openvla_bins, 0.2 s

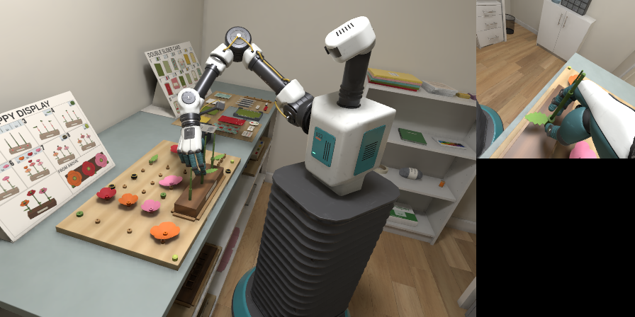R -115 33 942, 19 87 45, -7 47 -88, 21, tips 15 29 125, 23 65 126, 6 65 126, -9 40 66, -21 39 59. Base. Camera 618, 11 -87 -49

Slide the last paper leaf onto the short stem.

131 106 115 128 128 128 55 128 128 128 128 128 128 128 128 128 128 128 128 128 128 128 128 128 128
